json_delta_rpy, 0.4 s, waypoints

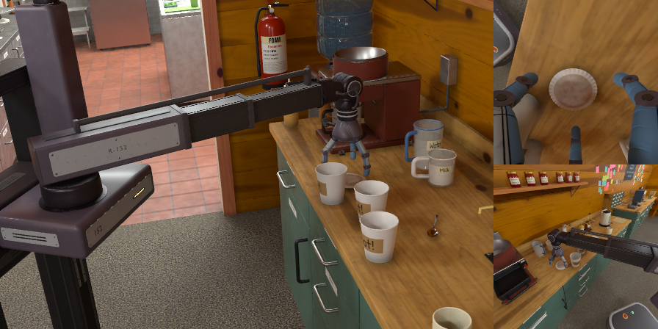R 599 589 56, 0 0 -100, 88 47 0, 126, tips 0 -71 146, 61 35 147, -62 35 146. Camera 945 -1106 837, -34 85 -40, 94 34 -8

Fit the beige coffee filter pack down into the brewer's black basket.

{"arm": {"position": {"x": 4.0, "y": -7.2, "z": -1.6}, "grip": 0.83, "thumb": {"thumb_x": 0.0, "thumb_y": 6.0, "thumb_z": 0.0}, "index": {"index_x": -4.0, "index_y": -2.0, "index_z": 0.0}, "middle": {"middle_x": 5.0, "middle_y": -3.0, "middle_z": 0.0}}}
